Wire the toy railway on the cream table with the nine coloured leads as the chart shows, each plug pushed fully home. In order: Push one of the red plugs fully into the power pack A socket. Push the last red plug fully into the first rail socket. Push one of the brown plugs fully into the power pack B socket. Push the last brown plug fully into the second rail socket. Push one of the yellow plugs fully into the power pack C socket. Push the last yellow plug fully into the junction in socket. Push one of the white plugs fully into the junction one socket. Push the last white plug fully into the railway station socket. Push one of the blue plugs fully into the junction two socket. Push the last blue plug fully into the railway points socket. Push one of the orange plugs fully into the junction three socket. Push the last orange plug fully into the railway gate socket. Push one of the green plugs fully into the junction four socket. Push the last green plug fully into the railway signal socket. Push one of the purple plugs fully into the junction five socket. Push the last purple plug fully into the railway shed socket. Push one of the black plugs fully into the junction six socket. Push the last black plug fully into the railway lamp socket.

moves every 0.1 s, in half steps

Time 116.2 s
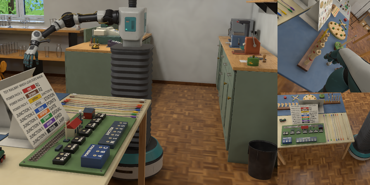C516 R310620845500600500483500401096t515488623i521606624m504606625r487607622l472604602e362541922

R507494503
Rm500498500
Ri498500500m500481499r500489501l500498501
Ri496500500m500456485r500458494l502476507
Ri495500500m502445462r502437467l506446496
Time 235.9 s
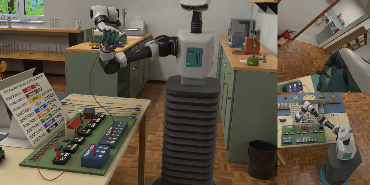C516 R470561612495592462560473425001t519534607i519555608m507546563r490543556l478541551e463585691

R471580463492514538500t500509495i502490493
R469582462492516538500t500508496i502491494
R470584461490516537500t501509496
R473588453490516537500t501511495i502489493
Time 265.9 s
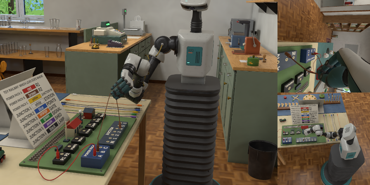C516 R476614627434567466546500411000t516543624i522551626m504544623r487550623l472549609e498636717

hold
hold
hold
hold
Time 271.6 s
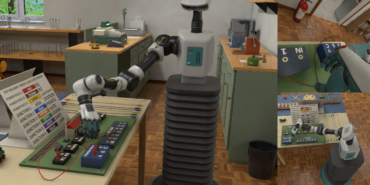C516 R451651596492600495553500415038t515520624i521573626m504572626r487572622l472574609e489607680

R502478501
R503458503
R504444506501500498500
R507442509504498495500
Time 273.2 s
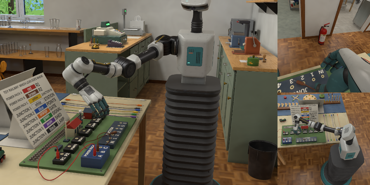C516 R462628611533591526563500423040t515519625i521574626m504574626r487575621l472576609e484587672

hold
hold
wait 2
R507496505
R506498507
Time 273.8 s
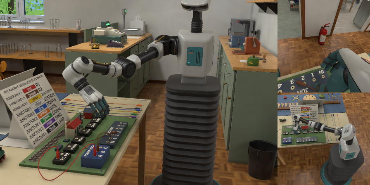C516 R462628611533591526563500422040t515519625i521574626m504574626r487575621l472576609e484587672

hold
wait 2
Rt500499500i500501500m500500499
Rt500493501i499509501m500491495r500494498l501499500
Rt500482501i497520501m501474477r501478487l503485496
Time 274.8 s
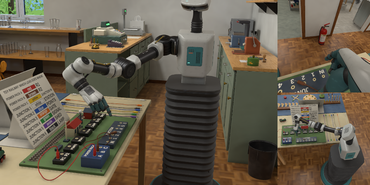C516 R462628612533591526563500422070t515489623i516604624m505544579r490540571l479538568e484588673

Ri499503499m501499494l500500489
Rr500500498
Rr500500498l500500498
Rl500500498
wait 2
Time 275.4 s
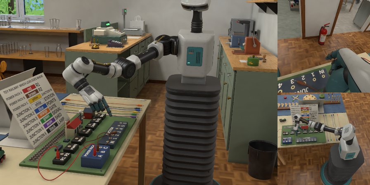C516 R462628612533591526563500422072t515488623i515606623m506543575r490540566l479538561e484588673

Rl500500499
R507496505t500501501i500498501
R509500505
R509508510502500501500t500505502i500495502
R511514511
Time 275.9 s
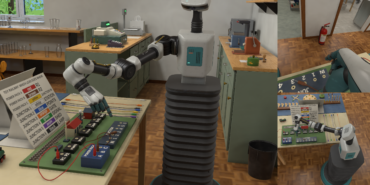C516 R463629612533591527563500423069t515490624i515604624m506543575r490540566l479538560e484590674

R513518511t500507501i500495501
R515520512i500495500
R514520514t500503500i500496500
R514520514500498500500i500496500
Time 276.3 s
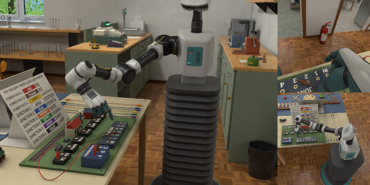C516 R465634614533591527563500423059t515496625i515597625m506543575r490540566l479538560e484597677

R514520514t500507500i500495500
R515518512i500495500
R512520513t500505498i500496499
R512520513t500504496i500495495
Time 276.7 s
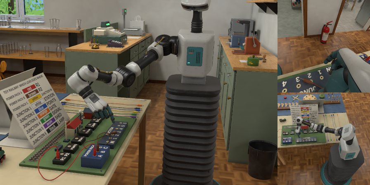C516 R467639616532590528564501423049t515503625i515590625m506543575r490540566l479538560e484602681

R512520513t500504494i500495492
R513518511t500504493i500496492
R515520512500498500500t500507489i499496492
R515520512t500505491i500495493
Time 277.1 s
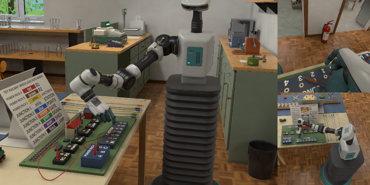C516 R469644618532590528564501423039t516510616i515583616m506543575r490540566l479538560e484606684

R513520511t500507491i500495493
R512520513i501496495
R512520513t501510497i501491497
R512522513t500501500i500498499m500500499l500501499
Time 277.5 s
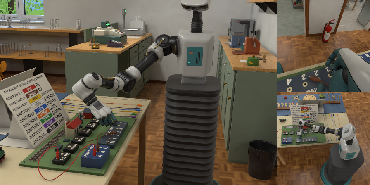C516 R471649620532590528565501424027t516518607i516576608m506543575r490540566l479538560e485610687

R513520511t500500499i500498499
R513520511t501502499i501495500
R513522511500498500500t502511499i501491500
R510532508t500501500i500499500
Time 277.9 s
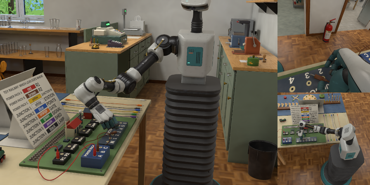C516 R473653622532590528565501424022t516520606i517571608m506543574r490540566l478539559e485613690

R508540507i500499500m500500501
R505538504t500501500i500496500
R505530504t501503500i501495500
R504514501t501504500
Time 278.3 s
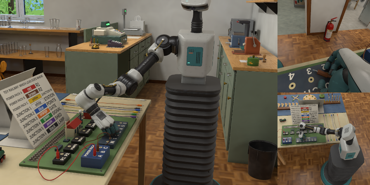C516 R474661623532590528565500424017t517524607i517567608m506543575r490540566l478539559e487615690

R503502503499500502500t500504500
Rt500504500i500499500
R504500501
Rt500501499i500497499m500500499
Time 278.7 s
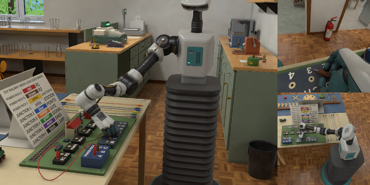C516 R474662623532591528565501424011t518528606i518565608m506543575r490540566l478539559e487615690

Rt500503499i501495498m500500497r500500497l501500498
R501498503i501495499
Ri500496499m500500497r500500497l501500497
Rt499503500i500497500m500500497r500500497
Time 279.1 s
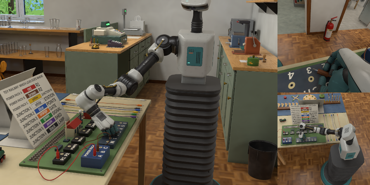C516 R474662623532591528565501424006t518531605i519559606m506543571r490540563l479539557e487615690

Rt499503500i500497500m500500497r500500497l501500498
Rt500503500m500500497r500500497l500500498
Rt500503500i500497500m500500497r500500497l500500498
Rt500503499i500496499m500500497l500500498
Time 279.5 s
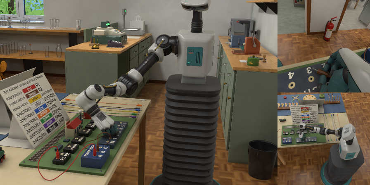C516 R474662623532591528565501424002t518534605i519557606m506543567r490540559l479540554e487615690

Rt500503499i501496499m500500497r500501498l500501498
Rt500504499i501496499m500500497l500501498
R504486501t500505498i501494498m500501498
R504464501t500507497i501493497r499501499l500501499
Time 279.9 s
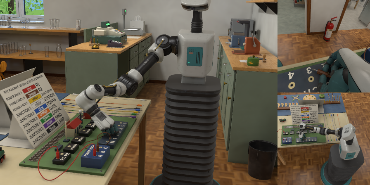C516 R474662623532591528565501424000t518534606i519556607m506543564r490541558l479541552e487615690

R500436496499500504500m500502499
R493414484494502510500r500501499
R489404472488504519500t501507497i502492496r500501499
R484404459484504526500
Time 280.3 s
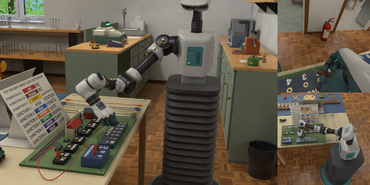C516 R472650621527593525565502424001t518535606i519556607m506545563r490542557l478541551e485613691

R480408452480504531500
R480412447479506533500
R479416449479506533500
R481416450479506533500
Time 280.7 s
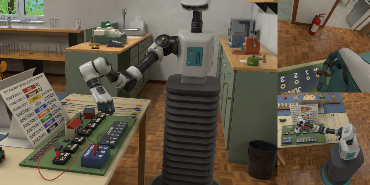C516 R466630609505599510560505420001t518535606i520556608m506545563r490542556l478541551e486609685

R481414450478506534500
R480418452479506533500t501508496i500491495r500501499
R481418450479506533500i500492496
R479418449478506534500
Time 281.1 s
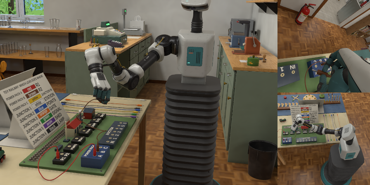C516 R461614597482598495556506417001t518535606i519556608m506545563r490543556l478541551e490603676

R481418450478506534500t501509496i501491495
R479416449478506534500t502511495i502489493
R481418450481504533500t502513493i503488492
R480422452481504533500t502514492i503487491
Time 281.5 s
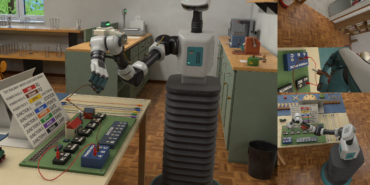C516 R455597586460590482551506414001t518535606i519555608m506545563r490543556l478541551e495596667

R484432457483504528500t502516492i503485490
R487446467485504522500t502516491i503485489
R493462480490502515500
R498482493i503484489
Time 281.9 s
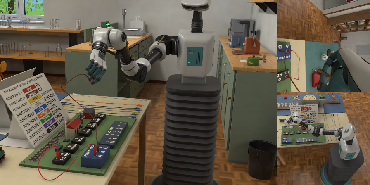C516 R451586578446580475548505412000t518535606i519556608m506545563r490543556l478541551e499591662

Rt502513493i502487491
Rt501508496i501491494m500500499l500501499
Rt501507497i501492495
hold
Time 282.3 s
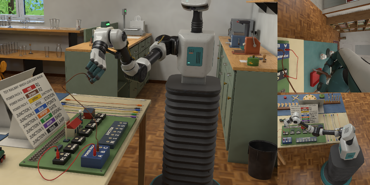C516 R451586578445580475548505412001t518535606i519556608m506545562r490543556l478542551e500591662

hold
R502496501
hold
R502496501
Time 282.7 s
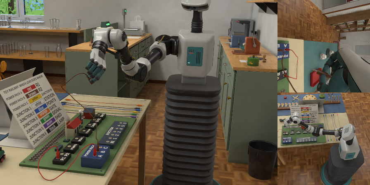C516 R451586578445580475548505412001t518535606i519556608m507545562r490543555l478542550e500590662

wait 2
R504496501
B501500500
B508499500
B519499501
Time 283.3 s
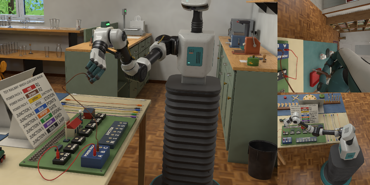C516 R451585577445579474548505412001t518535606i519556608m507545562r490543555l478542550e499590661

B529498501
B531498501
B527498501
B518499501
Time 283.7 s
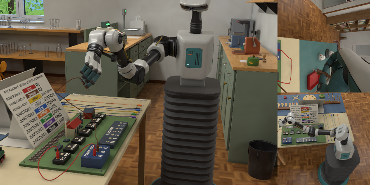C516 R448587563446580475548506413001t518535606i519556608m507545562r490543555l478542550e497590649

hold
hold
hold
hold
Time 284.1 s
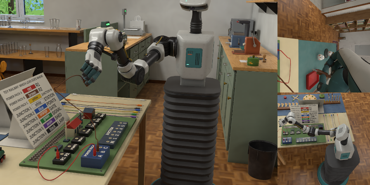C516 R448585564445579474548505413001t518535606i519556608m507545562r490543555l478542550e496591648

hold
hold
hold
hold
